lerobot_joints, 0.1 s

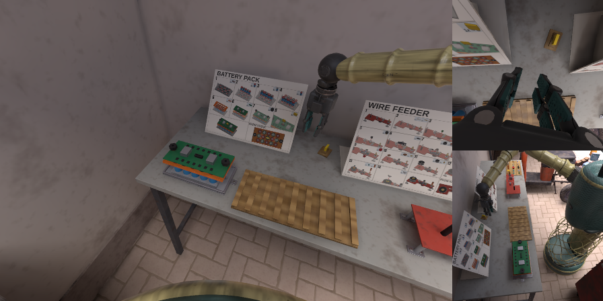R joints 117 31 53 88 115 71 74, 840 -168 171, 0 0 -100, -49 -87 0, 32. Torso joints 633. Base. Camera 131 17 666, 71 16 -69, 21 -98 0
{"j1.pos": 116.9, "j2.pos": 31.0, "j3.pos": 52.8, "j4.pos": 87.5, "j5.pos": 115.2, "j6.pos": 70.6, "j7.pos": 73.6, "grip.pos": 29, "t1.pos": 632.6, "forward.pos": 0.0, "left.pos": 0.0, "turn_left.pos": 0.0}

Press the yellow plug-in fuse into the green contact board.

{"j1.pos": 115.5, "j2.pos": 32.6, "j3.pos": 52.5, "j4.pos": 82.2, "j5.pos": 115.4, "j6.pos": 72.1, "j7.pos": 66.9, "grip.pos": 29, "t1.pos": 632.5, "forward.pos": 0.0, "left.pos": 0.0, "turn_left.pos": 0.0}
